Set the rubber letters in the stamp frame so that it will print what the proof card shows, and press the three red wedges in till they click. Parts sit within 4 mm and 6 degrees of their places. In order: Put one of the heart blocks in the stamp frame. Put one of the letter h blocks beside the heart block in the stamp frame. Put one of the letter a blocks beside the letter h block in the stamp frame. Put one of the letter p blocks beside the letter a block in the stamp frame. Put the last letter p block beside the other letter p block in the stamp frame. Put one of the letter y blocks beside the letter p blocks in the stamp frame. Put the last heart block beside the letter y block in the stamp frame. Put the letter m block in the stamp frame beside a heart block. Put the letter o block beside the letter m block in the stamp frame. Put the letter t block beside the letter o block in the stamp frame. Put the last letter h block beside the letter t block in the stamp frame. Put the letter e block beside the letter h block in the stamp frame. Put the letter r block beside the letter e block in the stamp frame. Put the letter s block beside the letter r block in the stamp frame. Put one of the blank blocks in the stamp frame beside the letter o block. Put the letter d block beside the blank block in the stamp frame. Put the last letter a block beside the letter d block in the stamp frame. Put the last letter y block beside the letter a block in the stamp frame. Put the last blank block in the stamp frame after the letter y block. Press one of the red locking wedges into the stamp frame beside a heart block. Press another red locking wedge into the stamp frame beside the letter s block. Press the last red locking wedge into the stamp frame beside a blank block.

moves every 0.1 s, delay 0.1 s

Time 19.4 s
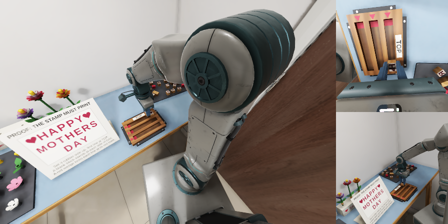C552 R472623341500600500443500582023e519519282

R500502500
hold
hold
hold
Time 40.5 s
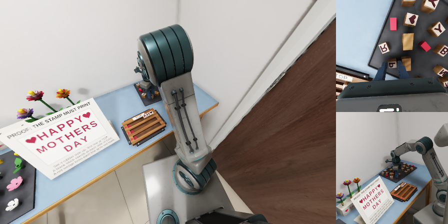C552 R474628381500600500550500587031e499529306

hold
hold
R500500500500500500469
hold
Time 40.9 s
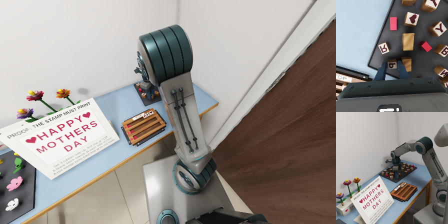C552 R474628381500600500550500587023e499529306

hold
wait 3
R500493500
R500486500
R501479500
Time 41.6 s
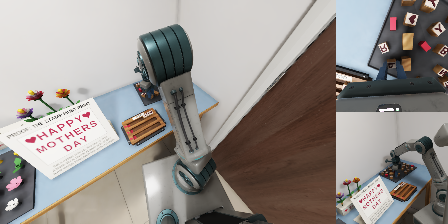C552 R474626381500600500550500587023e500529306

R501476499500501500500e503496491
R499477496500505500500
R497481491500511500500
R496489484500521500500
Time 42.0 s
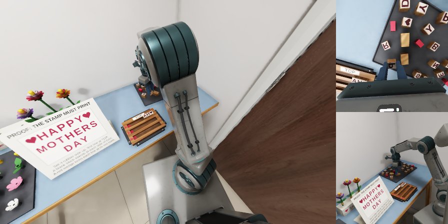C552 R474617379500600500556499583023e501527301

R495496477499530500500
R493499470499537500500
R493500468499541500500
R493500466500543500500
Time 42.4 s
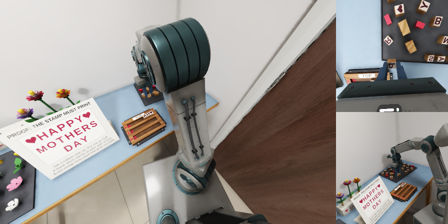C552 R471616368500600500588500547023e504524294

R493500466500544500500
R492500466499544500500
R492499467499544500500
R492500467499544499500
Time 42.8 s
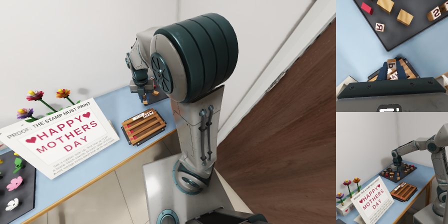C552 R468616355500600500599500488023e510521286

R493500466500544500500
R493500467500543500500
R493500468499541500500
R494501475499533500500
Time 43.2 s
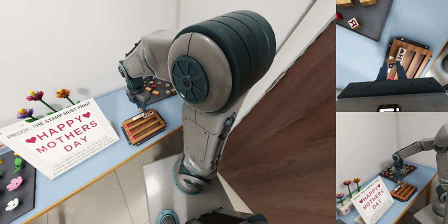C552 R465616341500600500576500435023e517519281

R496504482500524500500
R498508489500515500500
R499513494
R499514499500502500500
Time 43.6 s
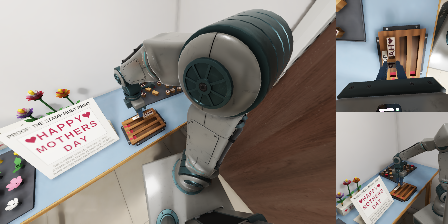C552 R464619336500600500558500418023e518519280

R500513500500501500500
R500509500
R500505500
R500502500
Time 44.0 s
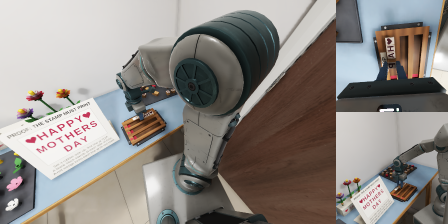C552 R464623336500600500557500418023e516519281

hold
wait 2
R501503500
R501505501
R501508501
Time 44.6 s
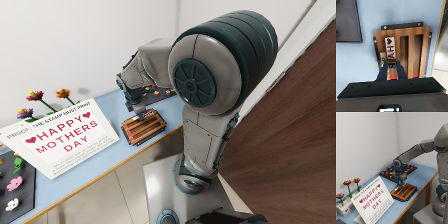C552 R464624336500600500557500418023e515520281

R501509501
R501508500
R501506501
hold
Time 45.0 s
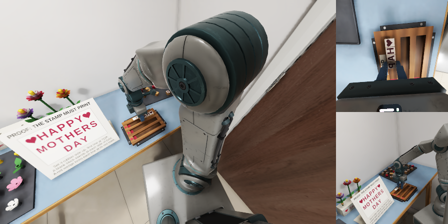C552 R464627336500600500557500418023e514520282

hold
R501501500500500500510
R501501500500500500509
hold
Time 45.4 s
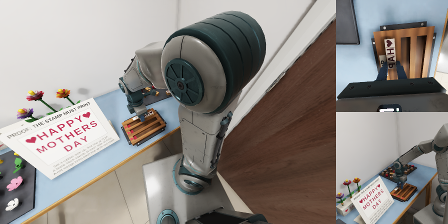C552 R465628336500600500557500418032e514520282

hold
R500500500
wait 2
R500494500
R500487501
R501479508
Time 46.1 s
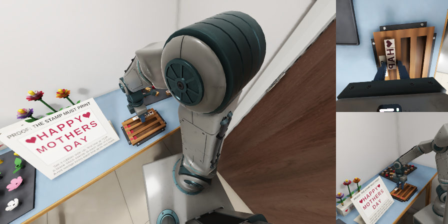C552 R465626336500600500557500418032e515520281

R501476518
R502481534500499500500
R503489547500498500500
R505496559500498500500e463510522
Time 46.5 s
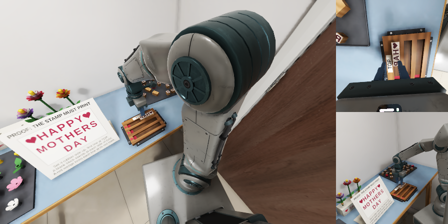C552 R465618346500600500558500418032e511521284

R505499565500498500500
R505500568500498500500
R506501569501498500500
R506500569501498500500
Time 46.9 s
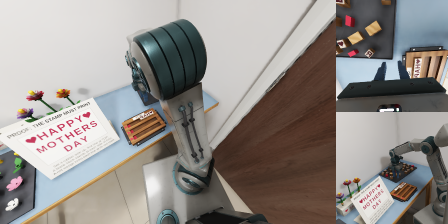C552 R468618372500600499560499420032e496527298

R505500568501498500500
R505501568500498500500
R506501568501498501500
R505500567501498501500
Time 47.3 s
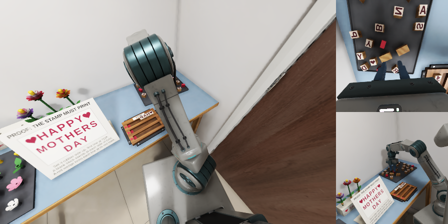C552 R470618399501600499562499422032e488540319

R505500563501498501500
R504504551500498500500
R503508537
R501509521
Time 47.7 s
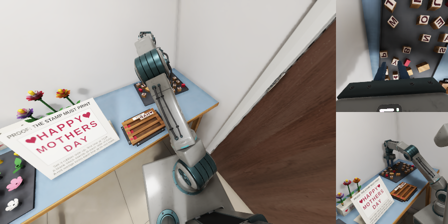C552 R472619422500600499565499424032e488556338

R501508510
R500506503
R500505501
hold
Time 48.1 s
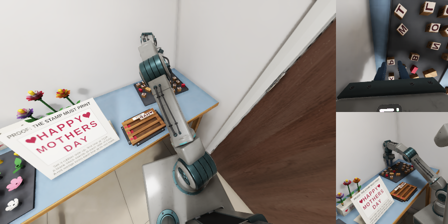C552 R472622426500600499564500424032e489559340

hold
hold
R498505501
R497510501
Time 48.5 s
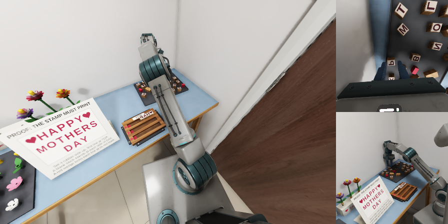C552 R472623427500600500564500424032e489559341

R497514501
R499512500
R500509500
R500506500
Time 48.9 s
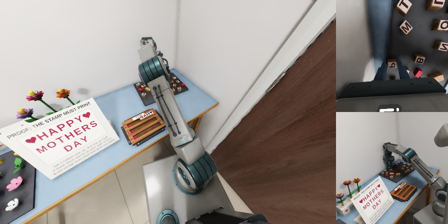C552 R471628427500600500564500424032e488560341

R500503500
hold
R501500500501500500468
R501500500
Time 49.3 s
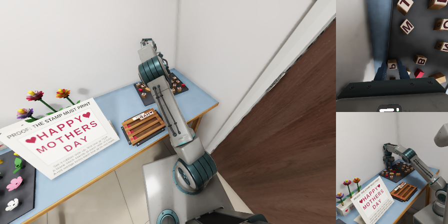C552 R471628427500600500564500424024e488560341

hold
hold
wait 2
R500493500
R500486500
